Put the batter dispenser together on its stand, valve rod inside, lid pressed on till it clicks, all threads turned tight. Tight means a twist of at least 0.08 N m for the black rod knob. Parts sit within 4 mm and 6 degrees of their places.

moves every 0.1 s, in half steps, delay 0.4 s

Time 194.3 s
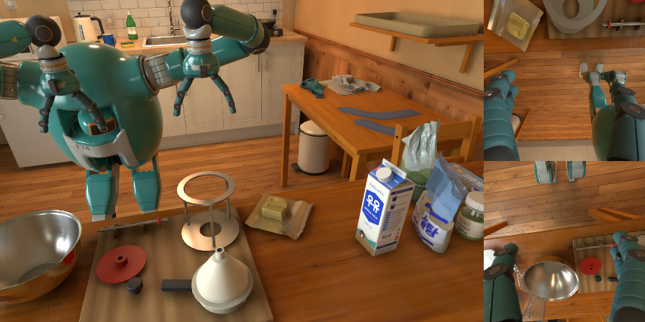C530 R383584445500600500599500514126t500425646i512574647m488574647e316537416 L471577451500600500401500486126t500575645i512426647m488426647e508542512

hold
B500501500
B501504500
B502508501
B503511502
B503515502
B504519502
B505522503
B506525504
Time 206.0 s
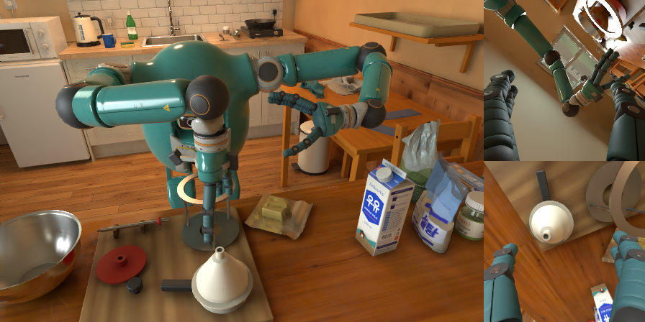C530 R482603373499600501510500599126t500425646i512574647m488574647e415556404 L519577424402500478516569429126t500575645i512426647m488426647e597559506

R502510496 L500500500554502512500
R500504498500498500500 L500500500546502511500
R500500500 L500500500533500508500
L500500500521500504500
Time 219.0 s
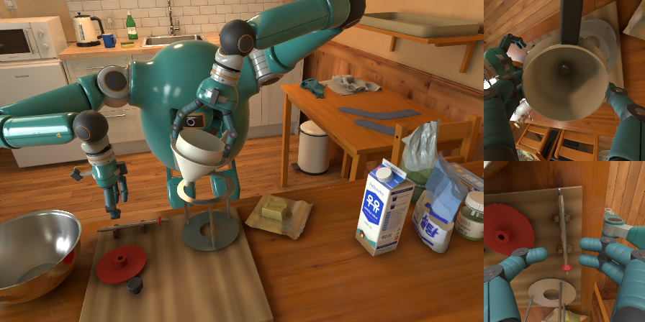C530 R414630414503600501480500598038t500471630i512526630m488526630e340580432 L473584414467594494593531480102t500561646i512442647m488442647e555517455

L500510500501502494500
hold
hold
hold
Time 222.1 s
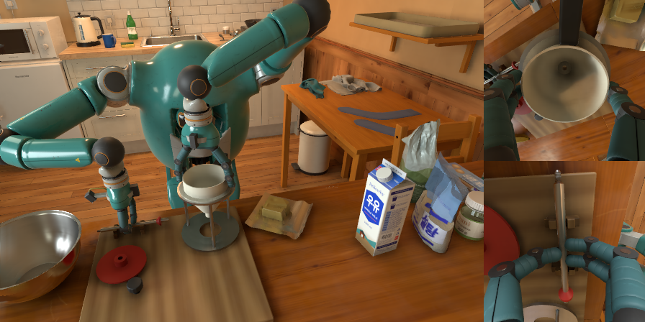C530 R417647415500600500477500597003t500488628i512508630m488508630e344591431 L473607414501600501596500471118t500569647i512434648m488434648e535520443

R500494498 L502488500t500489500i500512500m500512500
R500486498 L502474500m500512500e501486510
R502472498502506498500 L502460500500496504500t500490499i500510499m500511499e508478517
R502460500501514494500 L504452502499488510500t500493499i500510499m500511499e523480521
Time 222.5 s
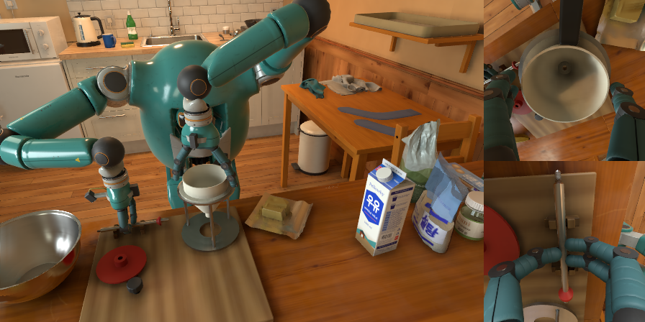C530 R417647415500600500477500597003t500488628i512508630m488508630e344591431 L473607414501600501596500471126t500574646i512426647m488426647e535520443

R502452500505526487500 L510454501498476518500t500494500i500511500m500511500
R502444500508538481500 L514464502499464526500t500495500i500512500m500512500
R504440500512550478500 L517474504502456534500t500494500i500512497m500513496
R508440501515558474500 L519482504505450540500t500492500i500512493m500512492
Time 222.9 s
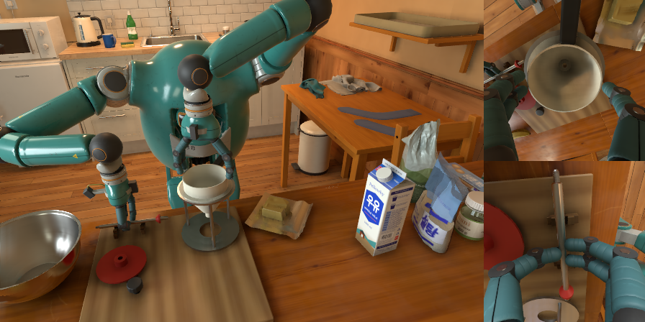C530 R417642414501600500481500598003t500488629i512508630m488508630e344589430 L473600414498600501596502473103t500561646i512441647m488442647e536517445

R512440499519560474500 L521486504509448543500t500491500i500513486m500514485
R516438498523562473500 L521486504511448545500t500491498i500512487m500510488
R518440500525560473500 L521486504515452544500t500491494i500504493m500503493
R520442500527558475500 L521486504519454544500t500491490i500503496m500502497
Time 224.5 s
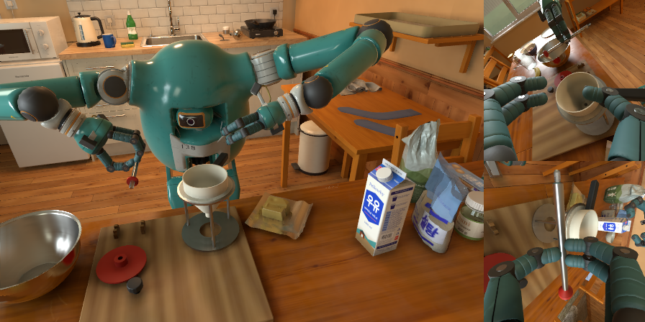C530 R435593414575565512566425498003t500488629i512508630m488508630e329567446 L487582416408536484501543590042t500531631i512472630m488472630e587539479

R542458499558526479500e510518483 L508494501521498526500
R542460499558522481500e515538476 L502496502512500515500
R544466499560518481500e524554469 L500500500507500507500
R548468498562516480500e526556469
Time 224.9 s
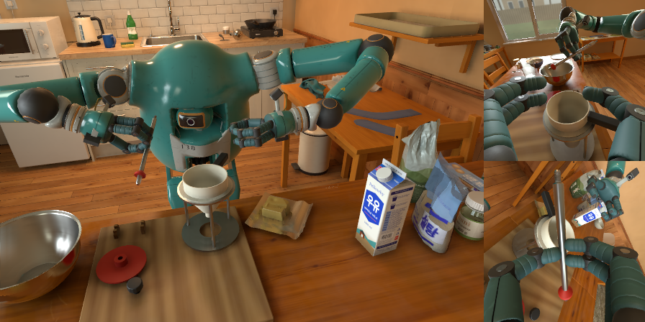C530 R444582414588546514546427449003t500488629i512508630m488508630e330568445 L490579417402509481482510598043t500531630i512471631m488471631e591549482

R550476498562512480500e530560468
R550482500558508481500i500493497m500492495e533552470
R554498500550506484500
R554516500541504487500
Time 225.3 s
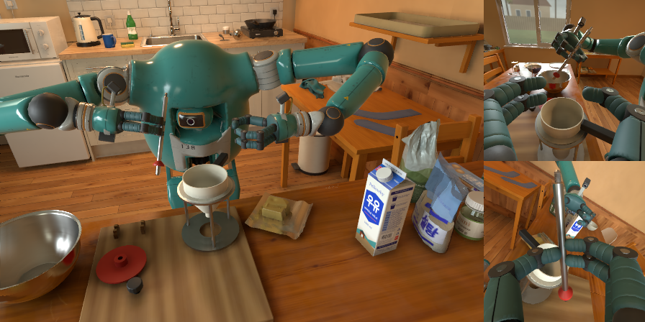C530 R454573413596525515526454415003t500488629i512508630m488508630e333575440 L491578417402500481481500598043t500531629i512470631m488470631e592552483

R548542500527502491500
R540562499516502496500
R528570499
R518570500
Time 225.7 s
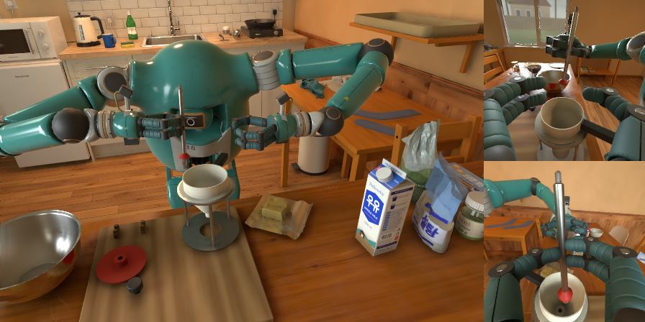C530 R466571413599505516516490402003t500488629i512508631m488508630e341587433 L491578417402500481481500598043t500531629i512470631m488470631e592552482

R508554499500500500500
R504534500
R500514500
hold
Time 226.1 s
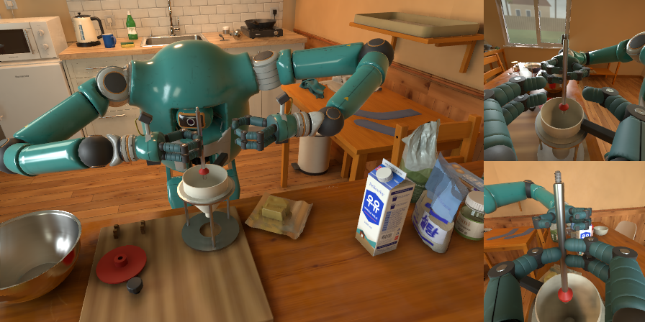C530 R474584413599500515515500401003t500488629i512508631m488508630e347598430 L491578417402500481481500598043t500531629i512470631m488470631e592552482

R500500500
hold
L498500500t500495500i500504500m500504500
L490498499t500494500i500505500m500505500
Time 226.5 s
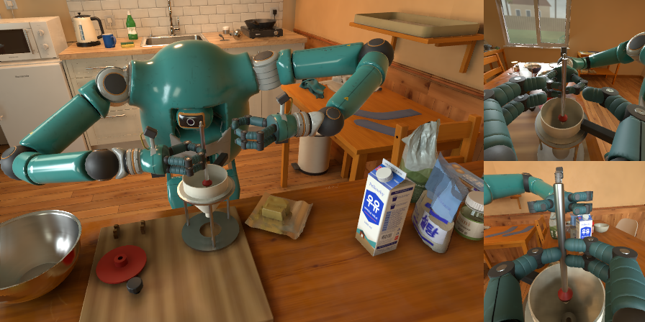C530 R475591413599500515515500401003t500488629i512508631m488508630e349604432 L491578417402500481481500598043t500531629i512470631m488470631e592552482

L477496497i500505500m500505500
L459494491502500500500t500497500i500505500m500505500
L442494487504500500500t500498500i500505500m500505500
L436496486t500498500i500505500m500505500
L440498487t500497500i500505500m500505500
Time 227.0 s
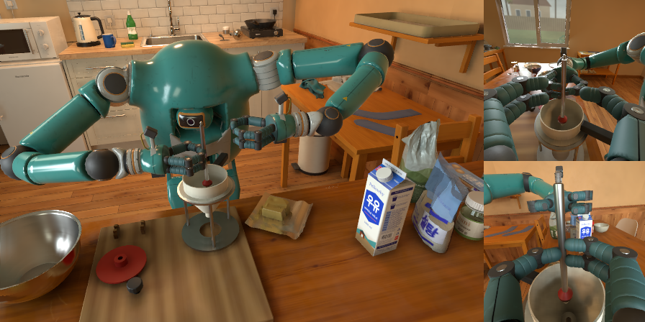C530 R475591413599500515515500401003t500488629i512508631m488508630e349604432 L489578417402500481481500598035t500527630i512474631m488474631e592552482

L457500491t500497500i500505500m500505500
L473498495t500496500i500505500m500505500
L488500499t500496500i500505500m500505500
Lt500496500i500505500m500505500
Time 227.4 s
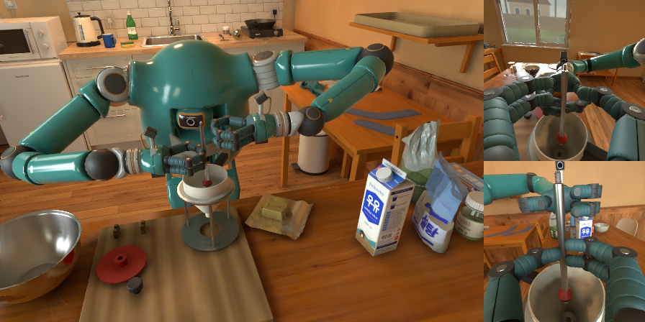C530 R475591413599500515515500401003t500488629i512508631m488508630e349604432 L477577414402501482482498598027t500524630i512480631m488480631e589554473

Lt500496500i500505500m500505500
Lt500496500i500505500m500505500
Lt500496500i500505500m500505500
Lt500495500i500505500m500501500
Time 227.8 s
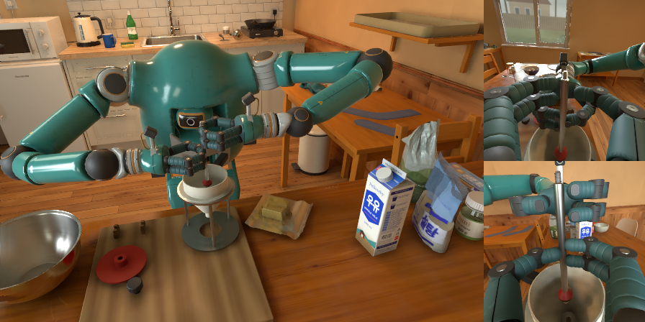C530 R475591413599500515515500401003t500488629i512508631m488508630e349604432 L472577413402501481481498598017t500520630i512485631m488485631e586556468

Lt500495500i500501500m500499500
Lt500498498i500502498m500503498
Lt500496496i500505496m500507497
Lt500493494i500509494m500510495
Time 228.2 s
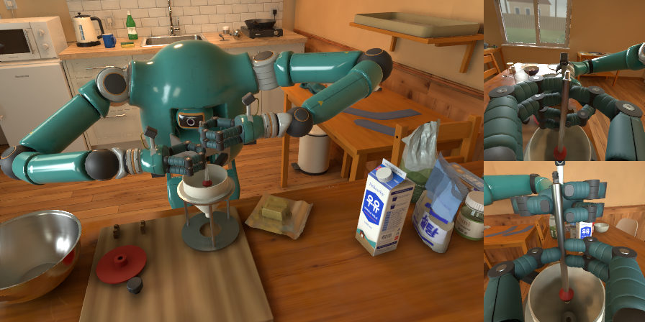C530 R475591413599500515515500401003t500488629i512508631m488508630e349604432 L472577413402501481481498598008t500515630i512490631m488490631e586556468

hold
Lt500491495i500508496
Ri500494497m500493496 Lm500508496
Rt500501503i500500502m500500504
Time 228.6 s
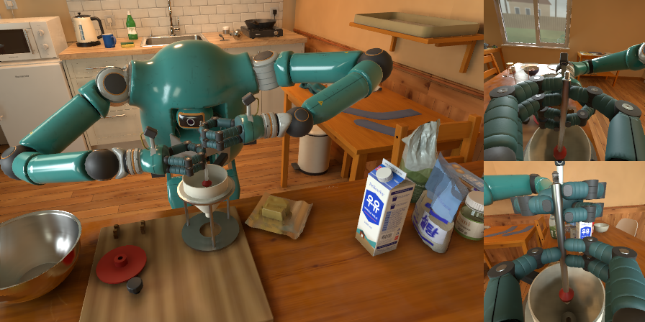C530 R475591413599500515515500401003t500488629i512508631m488508630e349604432 L472577413402501481481498598005t500514629i512491630m488491631e586556468

Rt500482516i500523517m500522517
Rt500454520i500539520m500543521
Rt500446512i500552513m500558511
Rt500459501i500541502m500541501
Rt500479497i500525497m500523496
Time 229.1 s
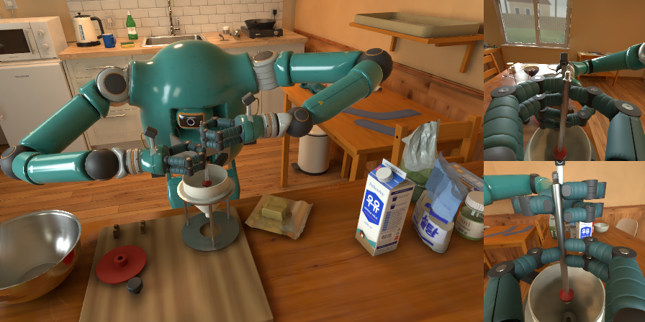C530 R475591413599500515515500401004t500487630i512508631m488508631e349604432 L472577413402501481481498598004t500513629i512492630m488491630e586556468

Rt500490498i500516496m500512497
Rt500495499
hold
R498500500t500503499i500497499m500497499
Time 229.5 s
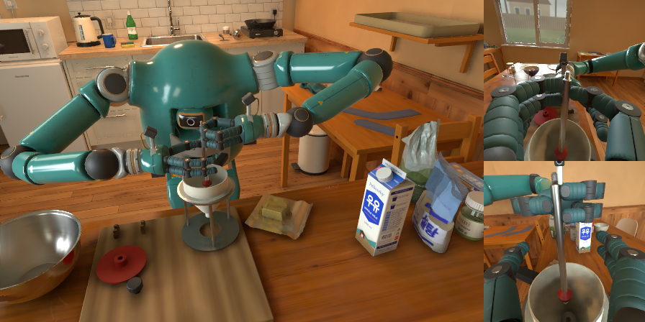C530 R475591413599500515515500401107t500436648i512558651m488562650e349604432 L472577413402501481481498598004t500513629i512492630m488492630e586556468

R488500499t500511500i500489500m500488500
R475500497498500502500t500511500i500489500e481490512
R461502491493500507500t500510499i500489499m500489499e470476516
R448506486488500514500t500507499i500490499m500490499e462464519
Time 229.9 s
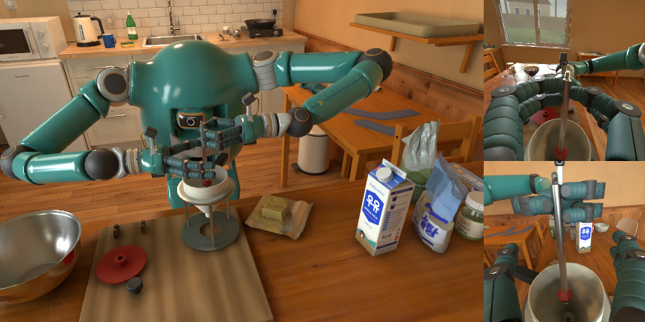C530 R475591413599500515515500401126t500425646i512573647m488574647e349604432 L472577413402501481481498598004t500513629i512492630m488492630e586556468

R439512481481498522500t500506500i500489500m500489500e460446517
R437518477472496532500t500506500i500488500m500488500e463428510
R438524471465492540500t500507500i500488500m500488500e472420501
R440532467461488545500t500508500i500488500m500488500e481422496
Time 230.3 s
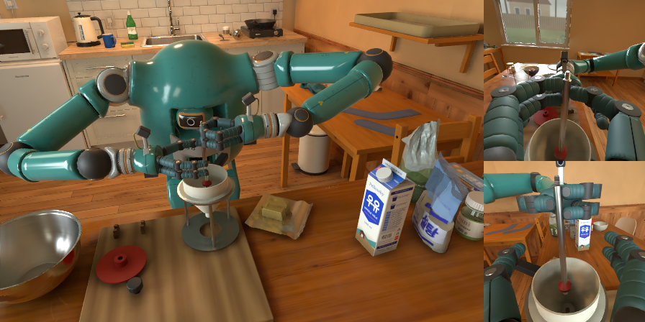C530 R469591412599503515515498401106t500437646i512560647m488561647e345601435 L472577413402501481481498598004t500513629i512492630m488492630e586556468

R444536466461486547500t500508500i500490500m500489500 L500502498
R448536466461484547500t500509500i500495500m500495500 L500504498
R452536467465482544500t500509500i500496500m500496500 L500510500
R454538469469480544500t500509500 L500514500
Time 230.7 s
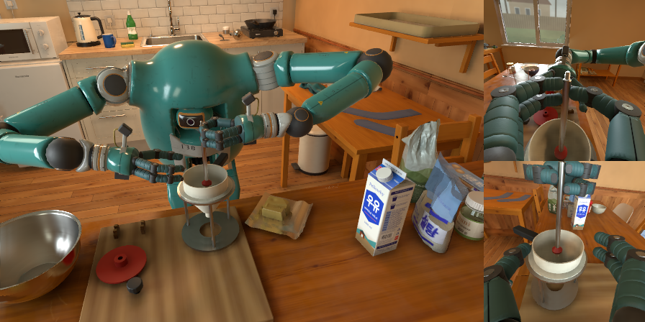C530 R455595407595529515521482404084t500445646i512546647m488547647e337587437 L472577413402501481481498598004t500513629i512492630m488492630e586556468

R458540469471478544500t500499500i500497500m500497500 L498516500
R458540471473476544500t500504499i500494499m500494499 L498518500498500500500
R458544469475474545500t500501500i500499500m500499500 L500520500
R460548469475470547500t500509499i500496499m500496499 L500520500498500500500
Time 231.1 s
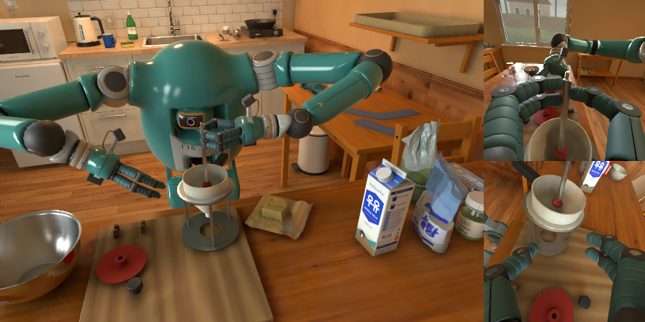C530 R443604399577563512541467415065t500456646i512538647m488538647e337575434 L472578413402501481481498598004t500513629i512492630m488492630e586557468

R462552468478468549500t500503500i500503500m500503500 L498520500
R462554472480468549500 L498520500498500500500
R471550477485472544500 L500518500
R480544482490478535500 L500514500
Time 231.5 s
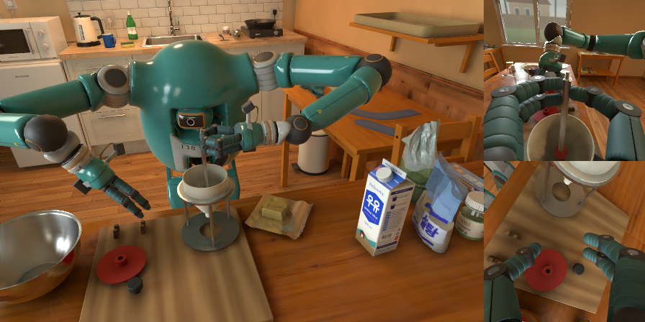C530 R432614393549587509567469432056t500460645i512533646m488533646e342573428 L471582413402501481481499598004t500513629i512492630m488492630e586560467

R487532490493484525500 L500512500500500498500
R493520495496490517500 L498508500
hold
R500504500498498502500 L500500500
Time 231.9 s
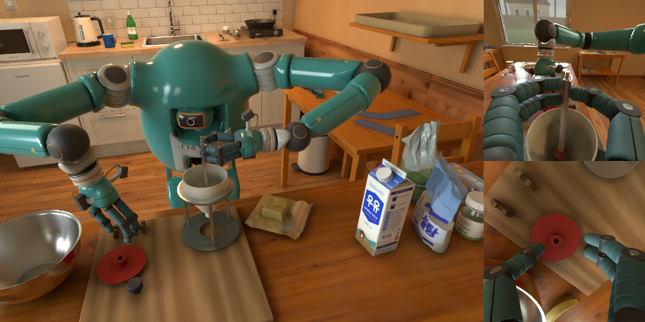C530 R424626386514599503588489454055t500463645i512536646m488536646e351575421 L471586413402500481481501598004t500513629i512492630m488492630e586563466

hold
hold
R498506502t500504500i500496500m500496500 Lt500490494i500509495m500510494
R498514502t500505500i500495500m500495500 Lt500489494i500510495m500511494
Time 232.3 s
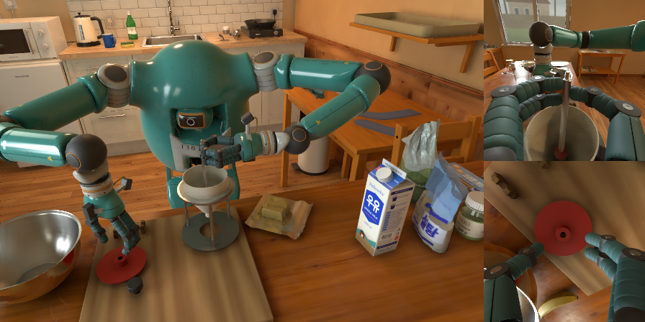C530 R421631384500600500593500462056t500463645i512536646m488536646e355577418 L471588413402501481481501598004t500513629i512492630m488492630e586564466

R498528502 L500502498t500488493m500511493
R498538500t500505500i500495500m500496500 L500502498502500500500
R498542500t500505500i500496500m500496500e500512502 L498506498i500510494
R498540502t500505500i500496500m500496500 L498508498502500498500
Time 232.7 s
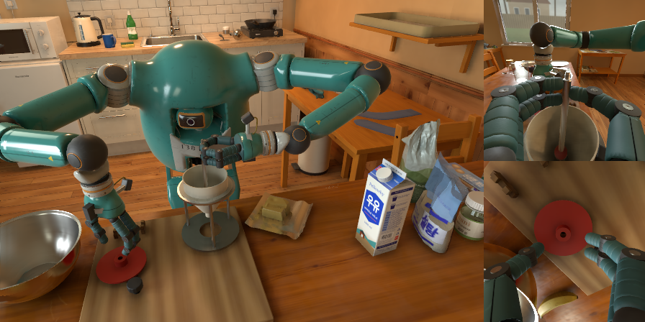C530 R421631385500600500593500463055t500464645i512536646m488535646e355577418 L471588413402501481481501598004t500513629i512492630m488492630e586564466

R500528500t500505500i500496500m500496500 L500510500
R500518500t500505500i500496500m500496500 L500512500
R500508500t500505500i500496500m500496500 L500516500
Rt500505500i500496500m500496500 L502520500
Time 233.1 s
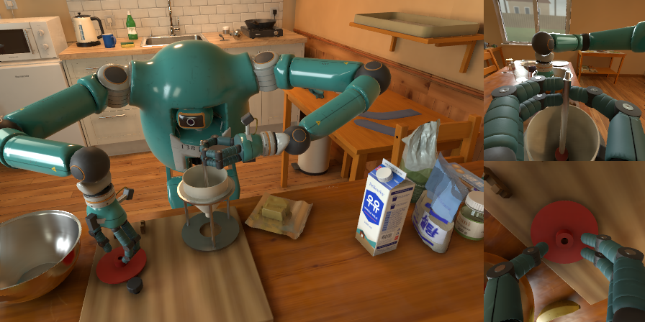C530 R421639385500600500593500463043t500470645i512530646m488530646e354580419 L471589413402501481481500598004t500513629i512492630m488492630e585564465

Rt500505500i500496500m500496500 L502526498
Rt500505500i500496500m500496500 L504532498502498500500
Rt500505500i500496500m500496500 L502524498
Rt500499500i500496500m500496500 L502520498
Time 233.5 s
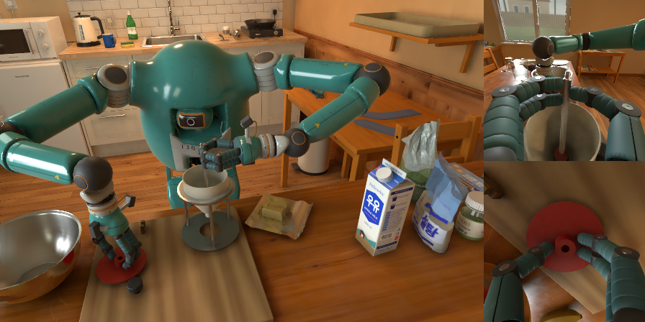C530 R421643385500600500593500463032t500476645i512525646m488525646e354582419 L470591413402501482482500598004t500513629i512492630m488492630e585565465

Ri500496500m500501500
Rt500501500i500501500m500500501
Rt500511497i500496499m500494499
Rt500517494i500491497m500489497
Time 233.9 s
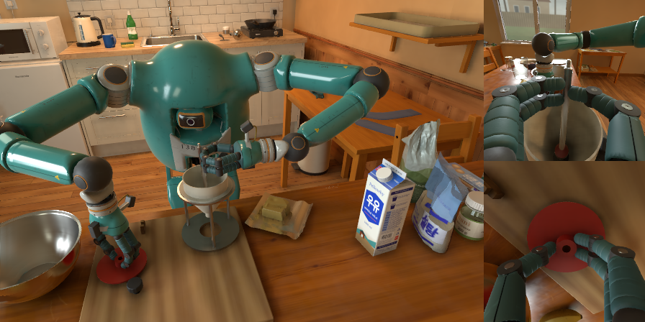C530 R421643385500600500593500463023t500481646i512521646m488521646e354582419 L470593413402501482482500598003t500513629i512493630m488493630e585567464

Rt500510496i500493497m500493497
Rt500510496i500491497m500491497
Rt500513495i500489497m500488496
Ri500489497 L504510498
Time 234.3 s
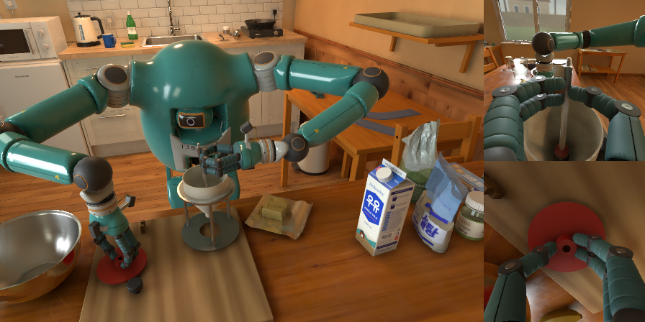C530 R421643385500600500593500463020t500483645i512519646m488521647e354582419 L470594413402501482482500598003t500513629i512493630m488493630e585567464

Rt500515494i500489496m500487496 L504508498
Ri500488496 L504502500
L504498500500500502500
R500500500t500516493m500486495 L504494500498500504500
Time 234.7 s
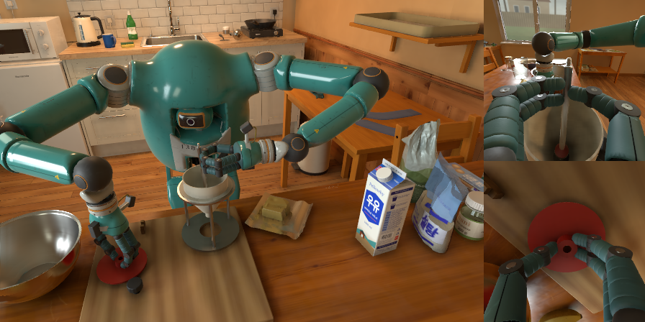C530 R421643385500600500593500463019t500484645i512518646m488520646e354582419 L470594413402501482482500598003t500513629i512493630m488493630e585567464

L502492500499500506500e500500500
Rt500517493i500487496 L502494502499500506500
L502496500499500506500
Ri500487495m500485494 L502498500
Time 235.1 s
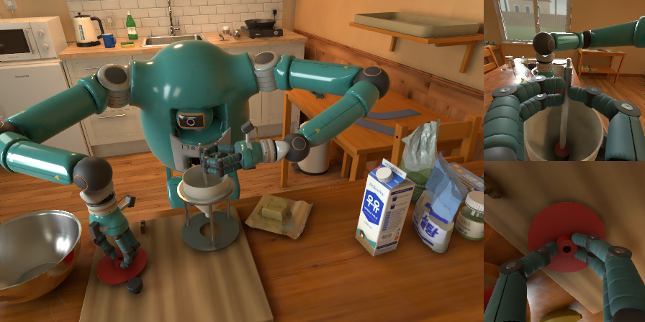C530 R421643385500600500593500463018t500484645i512518646m488520646e354582419 L471594413402501481481500598003t500513629i512493630m488493630e585567465

Rt500518492 L502500500500500502500
Ri500486495
Rm500484495
Rt500519492
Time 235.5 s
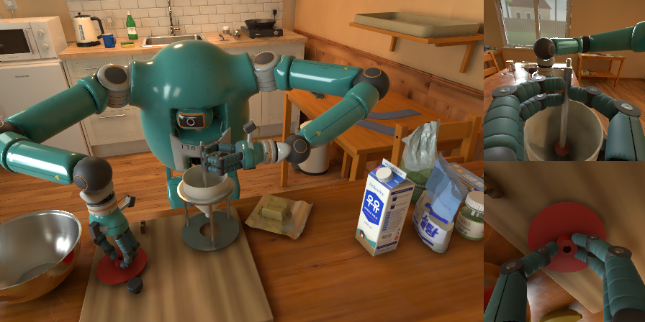C530 R421643385500600500593500463018t500484645i512518646m488520646e354582419 L471592413402496481481500598003t500513629i512493630m488493630e585568465

Rt500519491i500486494m500484494
Rt500520491i500485494m500483494 Li500510495m500510495
hold
L500500500500500498500
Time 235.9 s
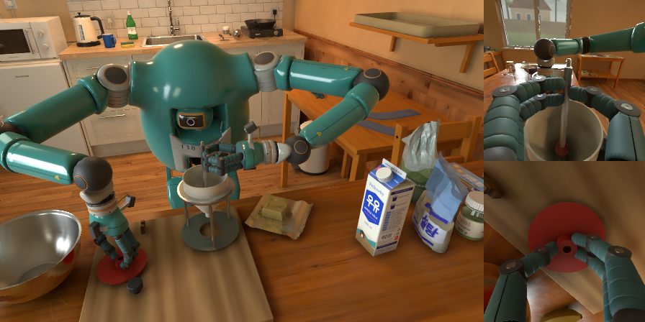C530 R421643385500600500593500463018t500484645i512518646m488520646e354582419 L472592413402496481481499598003t500513629i512493630m488493630e585568465

L500502502
L500502502500500496500
L500502500
L500502500500500498500
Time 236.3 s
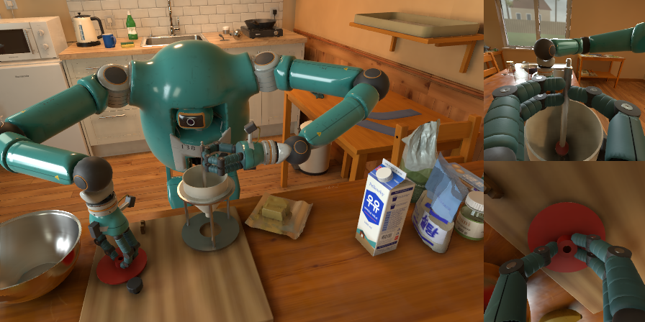C530 R421643385500600500593500463018t500484645i512517646m488520646e354582419 L472592413402496481481500598002t500513629i512493630m488493630e585568465

hold
hold
hold
hold
